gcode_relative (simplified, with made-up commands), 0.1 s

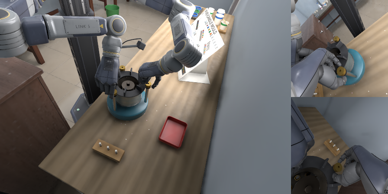R 460 -61 168, 0 -1 -100, 77 -64 1, 19, tips 15 23 124, 16 71 125, 7 44 74, -10 41 66, -21 39 60. L 490 85 169, 0 0 -100, 86 50 0, 19, tips 15 -23 124, 15 -70 126, 7 -44 74, -10 -41 66, -22 -39 59. Base. Camera 847 -221 649, -48 41 -77, 55 83 10

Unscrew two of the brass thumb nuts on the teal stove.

T1 G91 G1 X0.0 Y0.0 Z0.0 A0.0 B0.0 C0.0 S13.8
T1 M100 (thumb) -0.2 6.0 -0.1
T1 M100 (index) -0.8 -3.0 0.0
T2 G91 G1 X0.0 Y0.0 Z0.0 A0.0 B0.0 C0.0 S14.2
T2 M100 (thumb) 0.2 -4.2 0.0
T2 M100 (index) 0.0 6.0 0.0
